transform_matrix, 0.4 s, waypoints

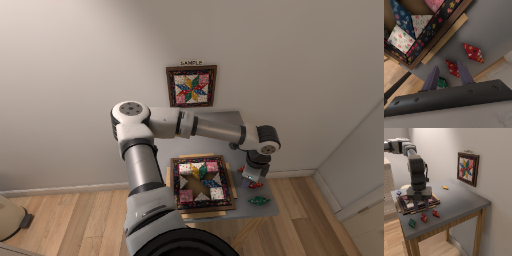R 553 -232 44, 0 1 -100, 85 -53 -1, 44. Base. Head -4 46. Camera 251 -6 643, 70 -5 -72, -8 -100 0
matrix: 0.532 0.847 0.000 0.553 0.847 -0.532 0.014 -0.232 0.012 -0.008 -1.000 0.044; gripper: 0.044
base: 0.000 0.000 0.000
head: -0.077 0.799

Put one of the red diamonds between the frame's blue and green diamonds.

matrix: 0.494 0.869 0.008 0.552 0.869 -0.494 0.005 -0.260 0.008 0.004 -1.000 0.038
